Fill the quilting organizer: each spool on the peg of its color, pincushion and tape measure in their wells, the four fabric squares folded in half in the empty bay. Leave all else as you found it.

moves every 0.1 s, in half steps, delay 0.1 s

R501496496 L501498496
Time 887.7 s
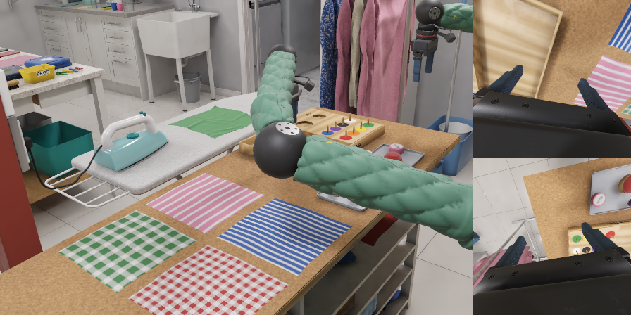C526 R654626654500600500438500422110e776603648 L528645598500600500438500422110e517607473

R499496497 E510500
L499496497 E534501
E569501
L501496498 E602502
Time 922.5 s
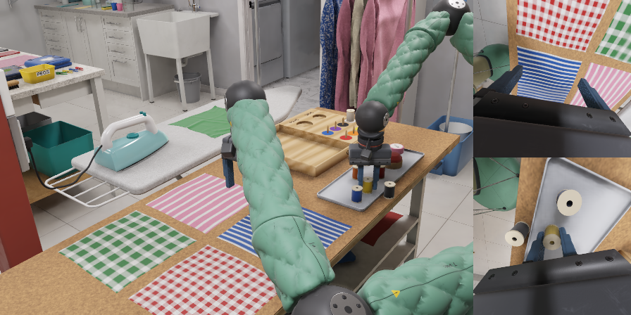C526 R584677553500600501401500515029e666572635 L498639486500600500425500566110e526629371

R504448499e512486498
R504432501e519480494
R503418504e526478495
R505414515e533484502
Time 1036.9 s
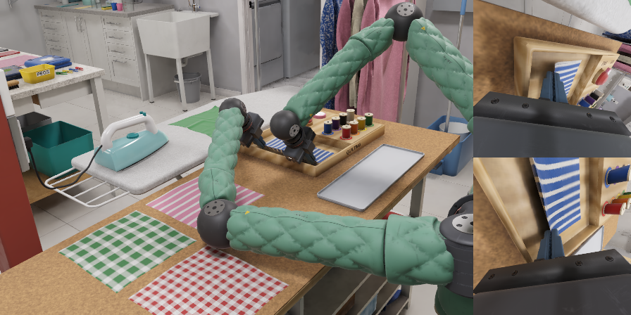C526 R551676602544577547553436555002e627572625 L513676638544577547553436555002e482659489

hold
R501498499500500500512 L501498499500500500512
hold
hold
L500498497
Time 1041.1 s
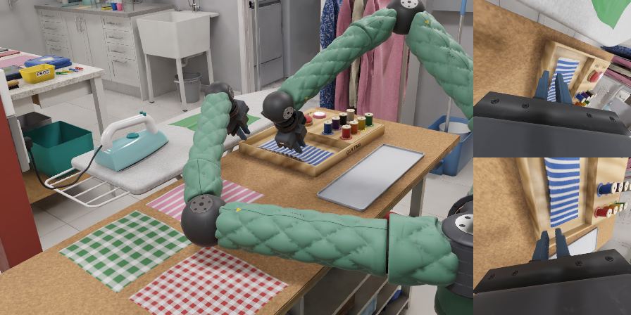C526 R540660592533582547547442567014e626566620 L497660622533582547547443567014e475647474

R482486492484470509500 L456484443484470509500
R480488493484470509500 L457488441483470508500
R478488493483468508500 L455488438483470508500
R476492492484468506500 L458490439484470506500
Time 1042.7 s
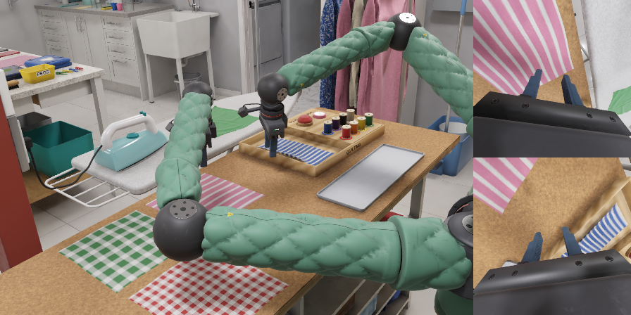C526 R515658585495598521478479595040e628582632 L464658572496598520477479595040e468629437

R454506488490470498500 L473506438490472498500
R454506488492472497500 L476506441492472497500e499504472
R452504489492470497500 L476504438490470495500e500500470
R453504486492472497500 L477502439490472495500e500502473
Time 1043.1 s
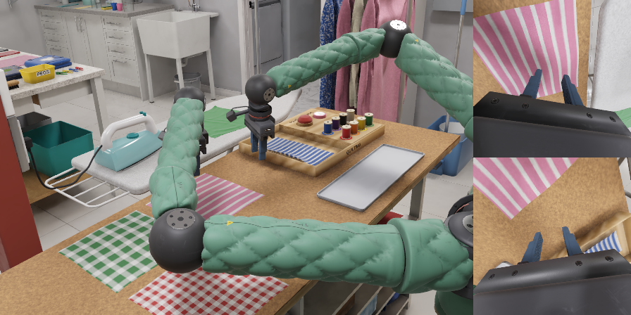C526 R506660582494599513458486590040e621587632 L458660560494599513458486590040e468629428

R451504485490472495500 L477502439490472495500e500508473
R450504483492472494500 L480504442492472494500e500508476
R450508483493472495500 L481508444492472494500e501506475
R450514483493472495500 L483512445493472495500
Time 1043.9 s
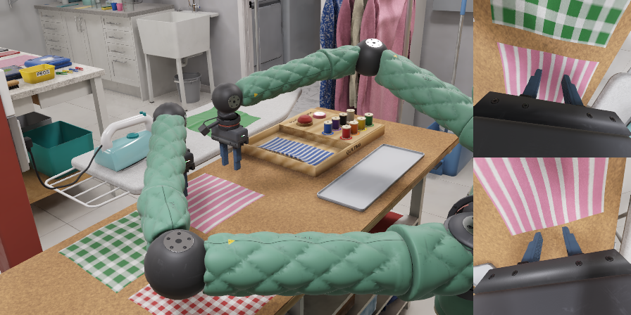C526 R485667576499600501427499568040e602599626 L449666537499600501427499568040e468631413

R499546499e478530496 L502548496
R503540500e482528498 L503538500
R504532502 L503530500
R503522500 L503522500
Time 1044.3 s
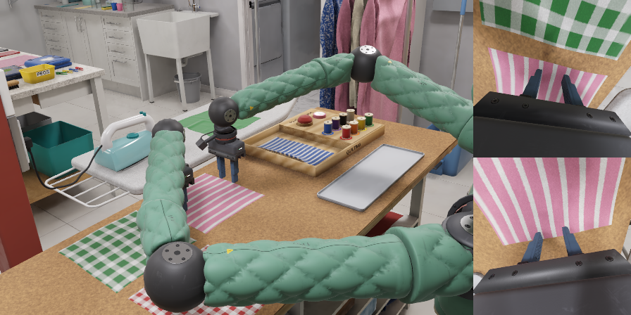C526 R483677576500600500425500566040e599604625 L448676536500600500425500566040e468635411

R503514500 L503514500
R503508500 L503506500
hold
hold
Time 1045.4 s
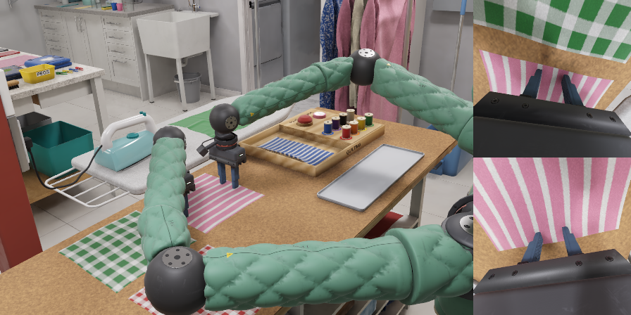C526 R483681576500600500425500566040e599606626 L448681536500600500425500566040e468637411

hold
L503498500
R503500500 L503500500
L503502500
R504502502 L504504502
hold
R503502500500500500490 L503502500500500500490
R503502500500500500490 L503502500500500500490
R503502500500500500490 L503502500500500500490
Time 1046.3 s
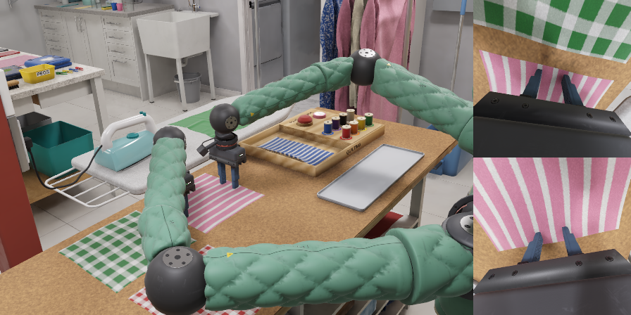C526 R483681576500600500425500566040e599606626 L448681536500600500425500566040e468637411

R503502500500500500490
R503502500500500500490 L503502500500500500490
R503502500500498500490 L503502500500500500490
R503502500500498500490 L503502500500500500490
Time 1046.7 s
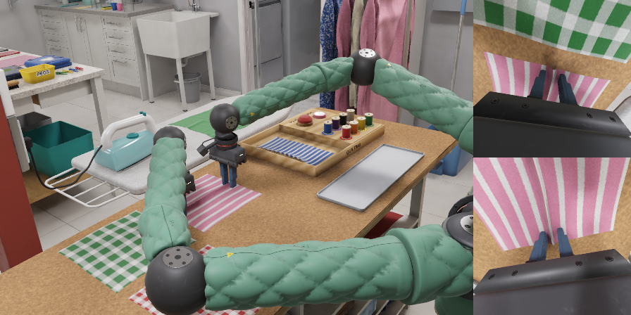C526 R483681576500600500425500566020e599606626 L448681536500600500425500566021e468637411

R503502500500500500490 L501502501500500500490
R503500500500502500494 L501500501499500501492
R503502500500500500494 L503502500499500501494
hold
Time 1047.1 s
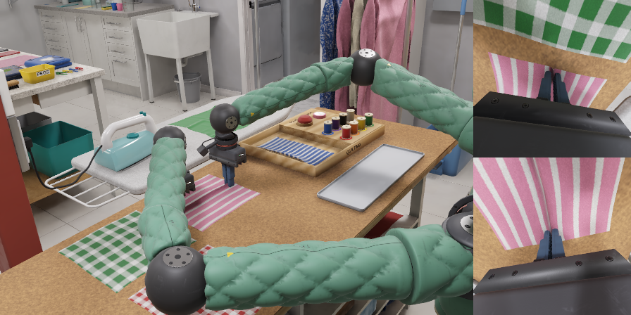C526 R484681576500600500425500566002e599607626 L448681536500600500425500566002e468637412

R501500501 L503502500500500500495
hold
R501502501 L503500500
hold
L503502500
hold
R501500501
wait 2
R503502500
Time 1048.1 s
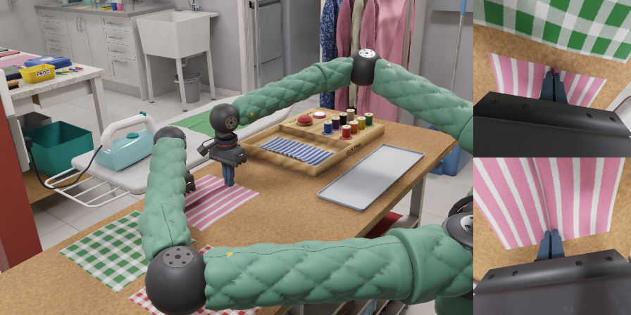C526 R484681576500600500425500566002e599607626 L448681536500600500425500566002e468637412

hold
hold
L503500500
R501500501
L503502500
hold
R503502500
hold
hold
hold
R503500500
hold
hold
R503502500 L503500500
hold
L503502500
hold
hold
R503500500
hold
R503502500
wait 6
R503500500
hold
R503502500
hold
L503500500
hold
hold
R503496500 L503496500
R503490500500502500500 L503490500500502500500
R503480500 L503480500
R503470500 L504468499
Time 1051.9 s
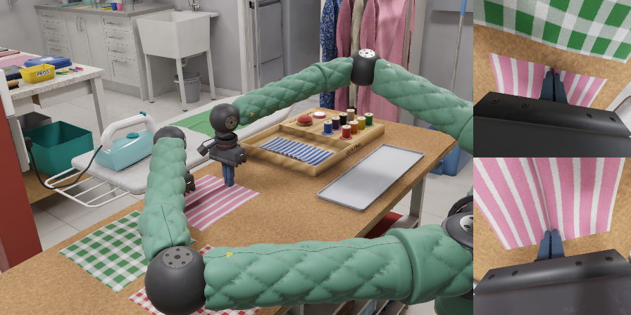C526 R483681576500600500425500566002e599606626 L448681536500600500425500566002e468637412

R503460500 L504460499
R503454500 L503454500
R503450500 L501450501
R503448500 L503448500
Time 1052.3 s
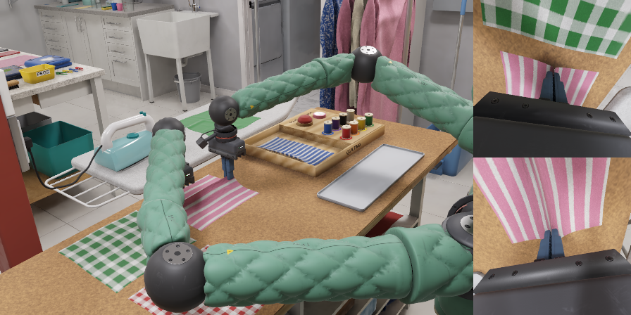C526 R483674576500600500425500566002e600603626 L448674536500600500425500567002e468635412

R503446500 L503446500e501480513
R503446500 L503444500
R504446499 L503446500
R503446500e491484487 L503446500
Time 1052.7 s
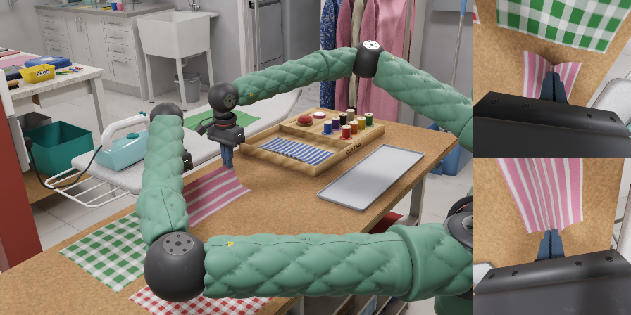C526 R483663576500600500425500566002e601599625 L448663536500600500425500567002e469630413

R503448500e492482485 L503446500
R503448500 L503448500
R503448500 L503448500
R503450500 L503450500
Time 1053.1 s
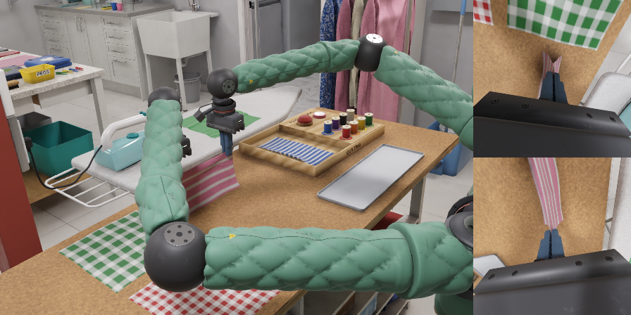C526 R484653576500600500425500567002e602594623 L448653536500600500425500567002e469626414

R504460502 L503458500
R503466500 L503466500
R503474500 L503474500
R503482500 L503482500
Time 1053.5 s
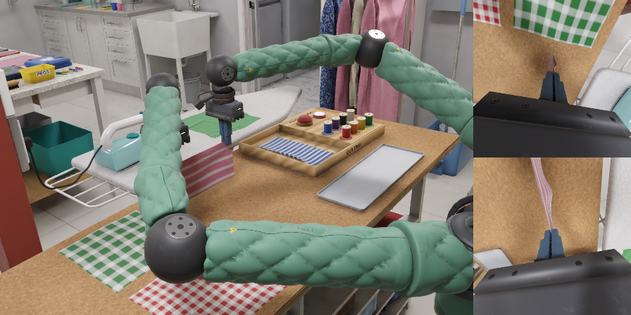C526 R483645576500600500425500566002e602591622 L448645536500600500425500567002e469623416

hold
hold
hold
hold
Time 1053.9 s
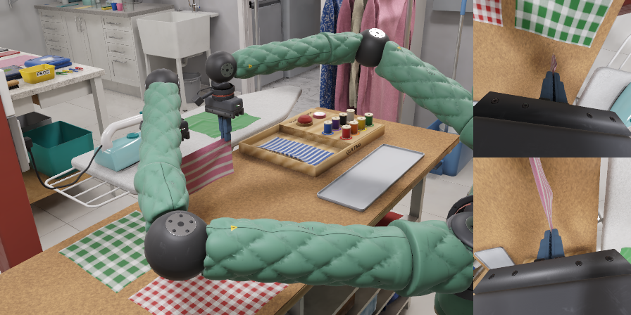C526 R483643576500600500425500567002e602590621 L448643536500600500425500567002e469622416

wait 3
R508496503500502500500 L507496505
R513496505500504500500 L508496509500504500500e499496517
R521496508500508500500 L511494517500508500500e499498523
R528494510500510500500 L513494523500510500500
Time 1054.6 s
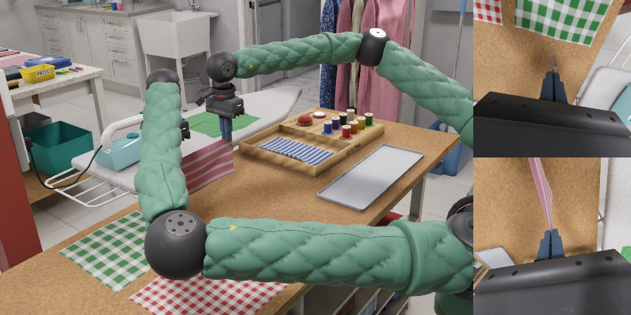C526 R484643576500600500426500568002e603590622 L449643537500600500426500567002e469621417

R536494513500514500500 L517496533500514500500
R542494516500516500500 L521494541500518500500
R550494522500522500500 L526492549500522500500
R558492523500524500500 L530492557501524501500
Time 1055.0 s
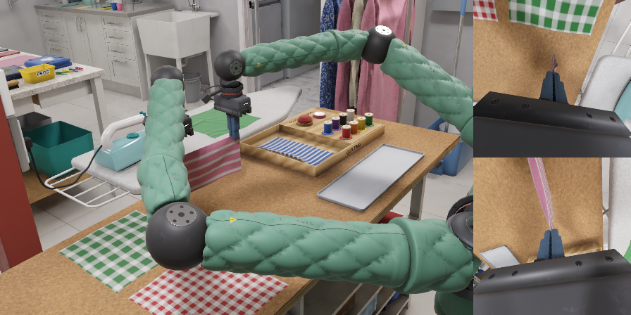C526 R491643579500600500433500574002e609589625 L451642543500600500433500574002e469621422

R561492523500526500500e543494523 L532492562501526501500e501496569
R560492521500526500500e543492520 L532490562500526500500
R559490520500528500500 L532490562500526500500
R560492521500528500500 L535494565500528500500e509482573
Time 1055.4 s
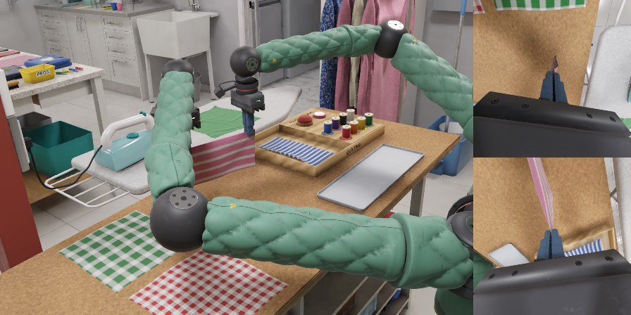C526 R502642583500600500447500585002e620586630 L457641555500600500447500585002e470619434

R557494521500526500500 L535494568501528501500e514468569
R557492521500526500500 L538490568501528501500e515472573
R557490521500528500500 L539490567501526501500
R556492520500528500500 L541492568500528500500
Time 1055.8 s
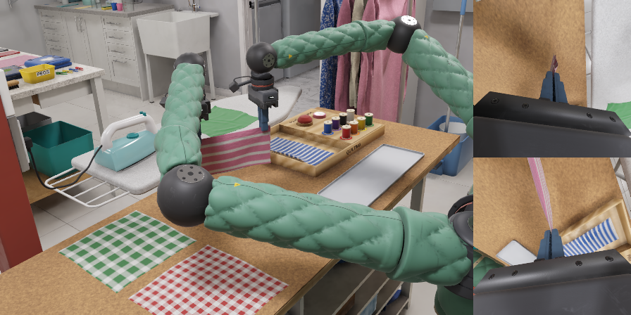C526 R513641588500600500464500593002e631584635 L464640569500600500465500594002e472613445

R554494521500526500500 L541494568500528500500
R551494521499526499500 L542494567500526500500
R551494521499526499500 L545494567501526501500e520500579
R550492519500526500500 L545494567501524501500e523498579
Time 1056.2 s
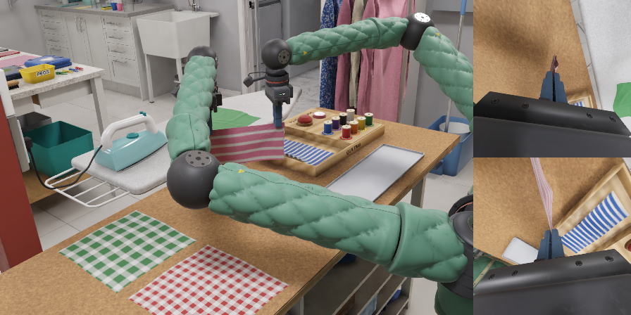C526 R524640592500600500483500599002e642583638 L472640583500600500483500599002e475613460

R550492519500524500500 L545492564500524500500e525502578
R550494519501526499500 L548494567500526500500e527506583
R547496522501524499500 L546496566500526500500e530502581
R546496521500524500500 L549498566501524501500
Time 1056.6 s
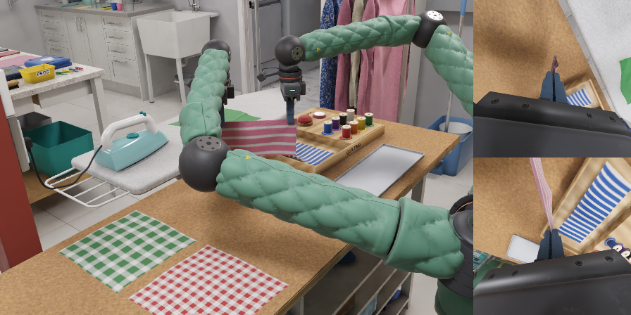C526 R534639597500600500501500600002e653582641 L481639597500600500501500600002e479611473

R544496522500524500500e538506509 L551494565503524500500
R544496522500524500500e536504507 L551494565503524500500
R543494520501524499500 L549496563500524500500
R541496522500522500500 L550496560500522500500
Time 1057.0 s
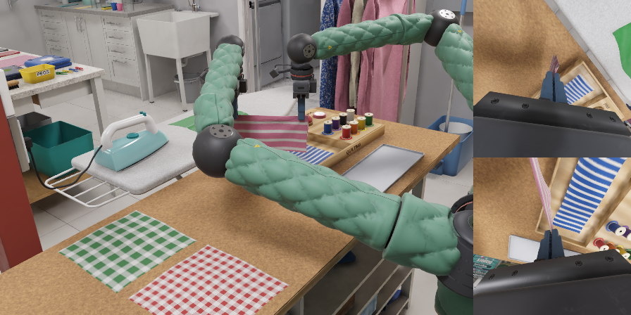C526 R543639602500600500518500598002e663582642 L491639611500600500519500598002e486611487

R540496523500522500500 L552498563500522500500e546506577
R541496525500522500500 L555498563501522501500e549506577
R541496525501522499500 L557496562501520501500e552504575
R541498525501520499500 L555496561501520501500e554508578
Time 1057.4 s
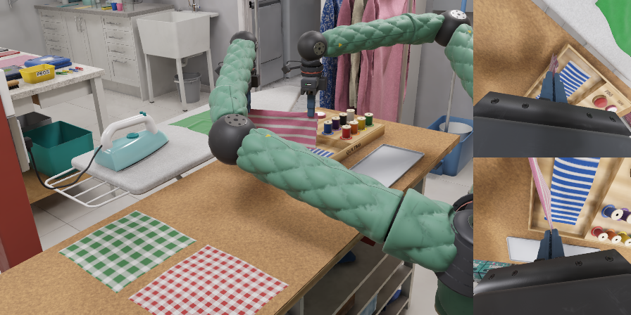C526 R552639607499600500534500594002e673583644 L502639625500600500534500594002e494610501

R538496524500520500500 L555496561500522500500e560506578
R540498526500520500500 L555498561501522499500e562508577
R538498527500522500500 L558498561501520499500
R537498526500520500500 L555498558501520501500
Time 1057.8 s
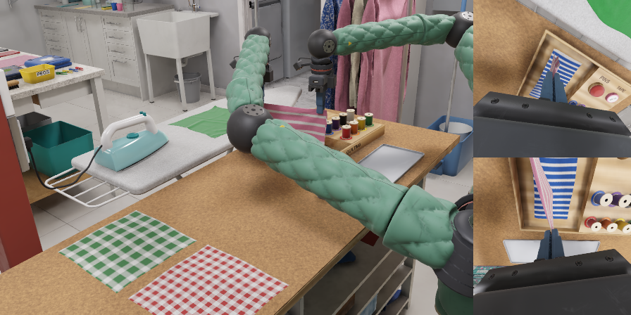C526 R560639613500600500547500588002e682586645 L513639638500600500548500588002e504610514

R538498527500520500500 L559498559501520501500
R537498529501520499500e534514504 L558498558501520501500
R536496527501520499500e530512503 L557498556501520501500
R531498526500520500500e528516504 L556500552501520501500
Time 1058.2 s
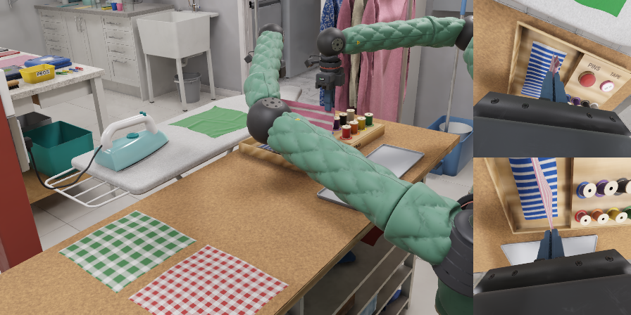C526 R568639620500600500559500581002e691588645 L525639651500600500559500581002e517610527

R527508521500516500500e524520505 L546508542500516500500
R520518517500512500500 L534516531501512499500
R511524506 L519524518
R503526500 L507524505
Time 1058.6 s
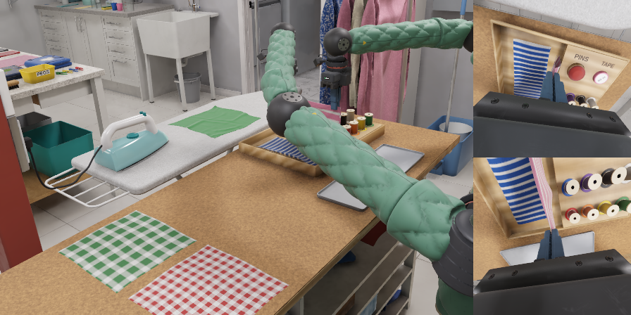C526 R573641625499600500568500573002e697591646 L535641661500600500568500573002e528611536

R500520497 L502520496
R500512497 L500512494e515510516
hold
hold
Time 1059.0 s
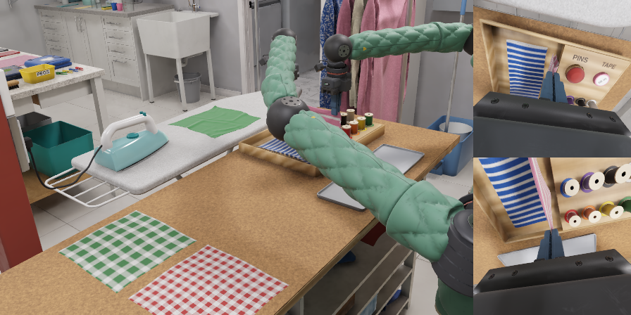C526 R574646625500600500569500572002e698593646 L535646662500600500569500573002e528614536

hold
L499498496500502500500
hold
hold
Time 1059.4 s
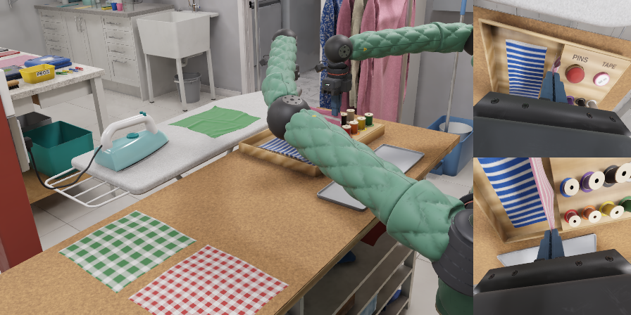C526 R574646625500600500569500572002e698593646 L536646662500600500569500572002e528613536

hold
hold
R500496494 L500496494
R499496493 L499496493
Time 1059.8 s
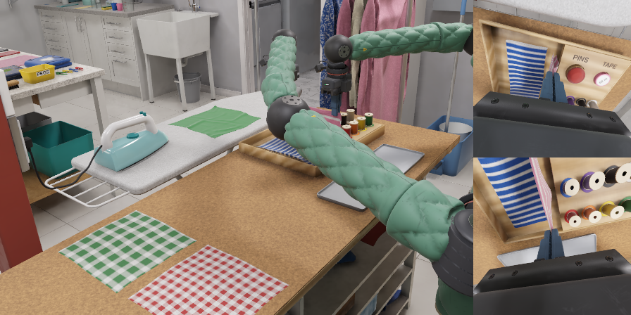C526 R574646625500600500569500572002e698593647 L535646662500600500569500572002e528613536

L499496493
R499496496
hold
hold
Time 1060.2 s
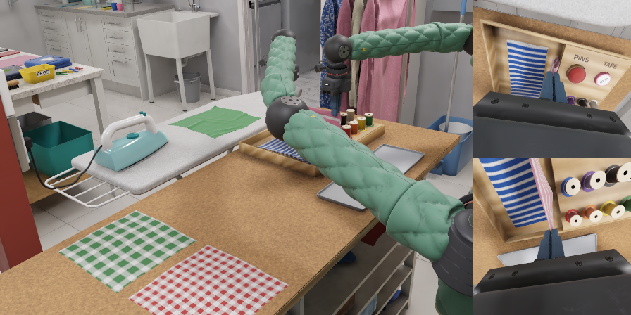C526 R573646625500600500569500572002e698593646 L535646661500600500569500572002e527613536

hold
hold
hold
R499502496 L500502494
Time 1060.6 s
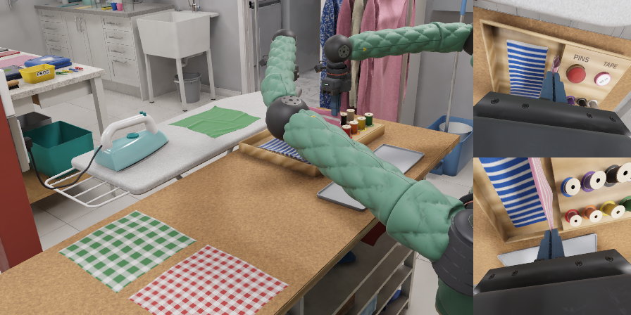C526 R573646625500600500569500572002e698593646 L535646661500600500569500572002e527613536

R497506494 L499508493
R495512491501500499500 L493514490501500499500
R491516487504500496500 L491516487503500497500
R485516481506500495500 L485516481506500495500
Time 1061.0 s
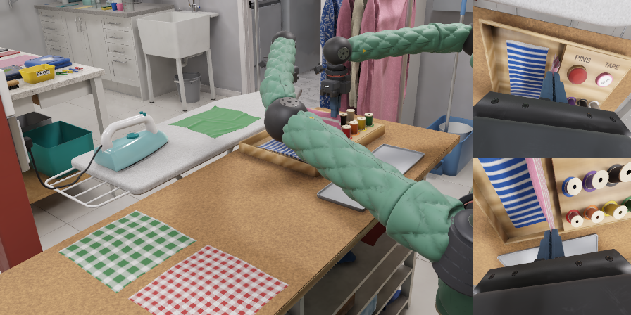C526 R573648624500600500569500572002e697593647 L535648661500600500569499572002e525614535

R483514478509500492500 L483514478509500492500
R483512478509500492500 L481510476510500491500
R484512477509500492500e449480495 L484510477509500489500
R485512478509500492500 L484514479508500490500
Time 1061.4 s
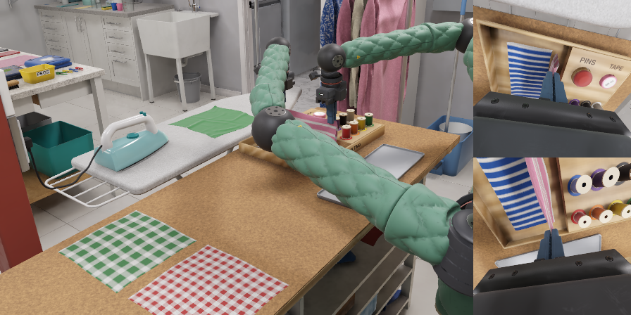C526 R569652621505600506569492572002e689590646 L531651657505600506569492572002e516618529

R484512479510500491500 L484514479509500492500
R484516479510500491500 L484514479510500491500
R482516481510502491500 L484516479512500489500
R485516481510500491500 L487518482512500489500e473534479
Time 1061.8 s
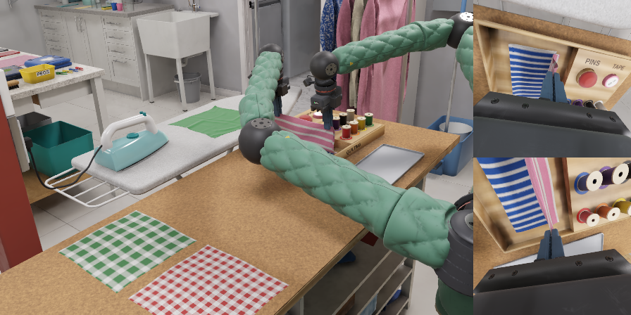C526 R566655617511599512568483571002e680585645 L528655653511599512568484571002e508623522

R487516482512500489500 L487518482512500489500
R487518482512500489500 L485516481512500489500
R487518482512500489500 L485516481510500488500
R485518481512500489500 L484516482512500489500
